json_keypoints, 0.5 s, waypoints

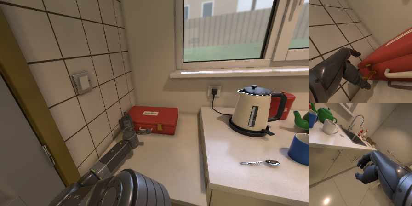R 483 -80 1024, 42 5 -90, 90 10 43, 20, tips 15 29 124, 23 64 125, 6 65 125, -10 40 66, -21 39 60. L 22 824 921, -8 79 -61, 5 -61 -79, 96, tips 14 13 122, 23 -104 125, 6 -106 125, -10 -40 66, -22 -39 59. Base. Head 76 23. Camera 56 91 1366, 19 89 -41, 97 -24 -8
{"right": {"points": [432.6, -86.4, 1132.1, 465.2, -82.4, 1014.9, 501.5, -78.5, 1032.1], "thumb": [15.0, 29.0, 124.2], "index": [23.4, 64.1, 125.1], "middle": [6.4, 64.6, 125.0], "ring": [-9.8, 40.2, 65.9], "little": [-21.0, 39.5, 59.6]}, "left": {"points": [31.6, 729.6, 994.3, 25.1, 788.7, 875.0, 18.7, 859.4, 966.8], "thumb": [14.5, 13.4, 122.3], "index": [23.4, -104.2, 124.8], "middle": [6.3, -106.0, 125.3], "ring": [-9.9, -40.3, 66.1], "little": [-21.5, -39.2, 59.1]}, "base": [0.0, 0.0, 0.000], "head": [1.331, 0.401]}

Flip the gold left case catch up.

{"right": {"points": [434.0, -86.2, 1132.7, 465.2, -82.1, 1015.2, 501.7, -78.5, 1031.9], "thumb": [15.0, 29.1, 123.9], "index": [23.4, 64.1, 125.2], "middle": [6.4, 64.5, 125.2], "ring": [-9.9, 40.4, 65.8], "little": [-20.7, 39.5, 59.7]}, "left": {"points": [32.2, 728.5, 1006.3, 25.4, 789.1, 887.9, 18.0, 858.3, 980.1], "thumb": [17.1, 8.2, 122.9], "index": [23.5, -105.3, 124.7], "middle": [6.3, -106.2, 125.3], "ring": [-9.9, -40.3, 66.2], "little": [-21.3, -39.3, 59.1]}}
